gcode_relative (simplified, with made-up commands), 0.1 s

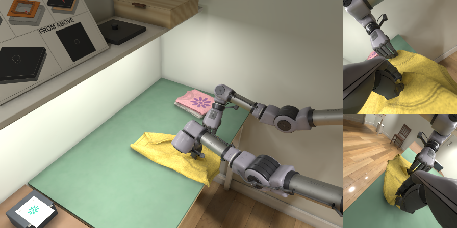R 633 -204 24, 0 2 -100, 0 100 2, 0, tips 15 46 121, 21 58 126, 5 56 125, -11 51 122, -29 52 110. L 643 -34 21, 1 -7 -100, -7 99 -7, 0, tips 16 -46 121, 21 -59 125, 5 -56 124, -11 -53 122, -30 -54 110. Base. Camera 290 764 938, 41 -68 -61, -85 -52 1

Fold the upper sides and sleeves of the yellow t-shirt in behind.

T2 G91 G1 X-0.2 Y0.5 Z0.3 A0.0 B0.0 C0.0 S0.3
